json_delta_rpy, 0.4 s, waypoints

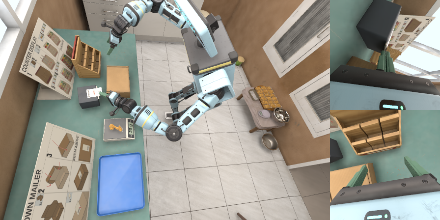R 668 -197 163, 46 0 -89, 1 -100 1, 104. L 712 129 81, 81 -56 -20, 21 -4 98, 0. Base. Camera 553 722 987, -22 -44 -87, -97 13 18

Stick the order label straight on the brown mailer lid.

{"right": {"position": {"x": 0.2, "y": 0.1, "z": -0.1}}, "left": {"position": {"x": -12.5, "y": -2.4, "z": 6.2}, "rotation": {"roll": 0.2, "pitch": 0.5, "yaw": 0.0}, "grip": 0.01}}
